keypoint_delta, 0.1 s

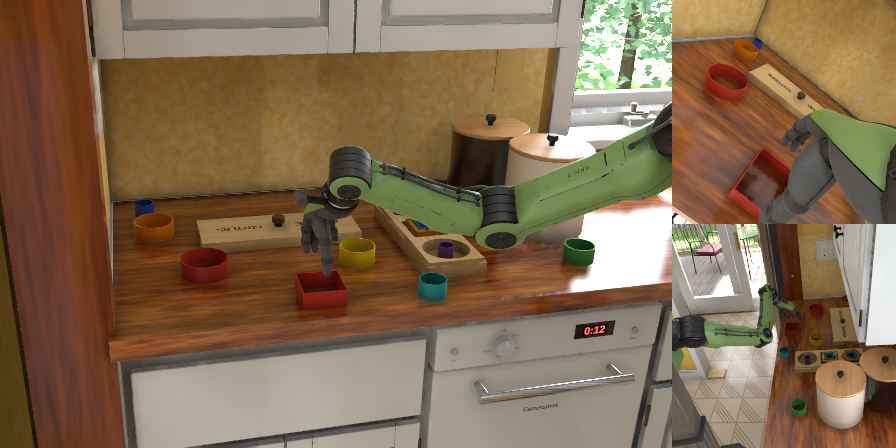R -15 621 1302, 0 100 0, -32 0 95, 82, tips 15 -1 124, 24 95 125, 7 95 126, -10 40 66. Base. Camera 710, 1 39 92, 100 -2 0

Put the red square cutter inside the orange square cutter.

R502509506502500485500500515t499492500i500505501m500508500r500500499 B500500500
